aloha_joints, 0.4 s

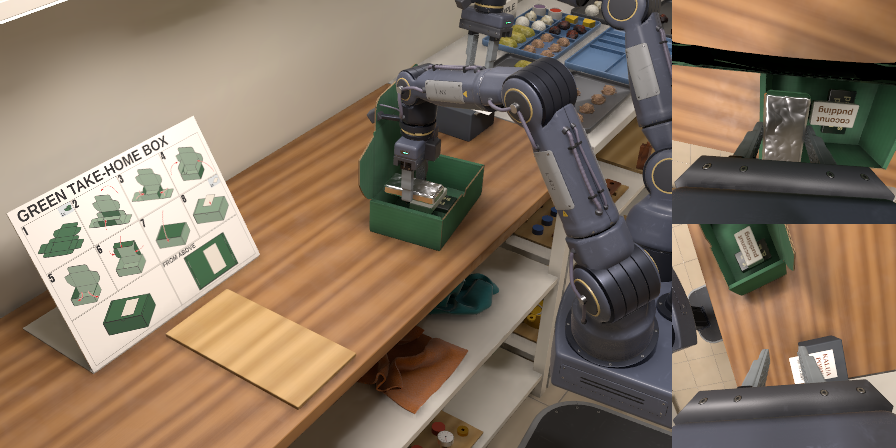R joints 3 30 -7 53 -5 96 -84, 537 -318 217, 0 20 -98, 96 -26 -6, 41. L joints -34 39 -14 79 -11 71 29, 505 55 108, 0 1 -100, 6 -100 -1, 56. Torso joints 392. Base. Camera -158 1454 1065, 43 -71 -56, -86 -51 -1
[-0.588, 0.673, -0.252, 1.376, -0.185, 1.245, 0.505, 0.51, 0.044, 0.520, -0.120, 0.930, -0.084, 1.673, -1.462, 0.37, 0.392, 0.000, 0.000, 0.000]

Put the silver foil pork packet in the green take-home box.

[-0.684, 0.848, -0.214, 1.165, -0.150, 1.317, 0.634, 0.50, 0.044, 0.519, -0.120, 0.930, -0.084, 1.673, -1.462, 0.37, 0.392, 0.000, 0.000, 0.000]
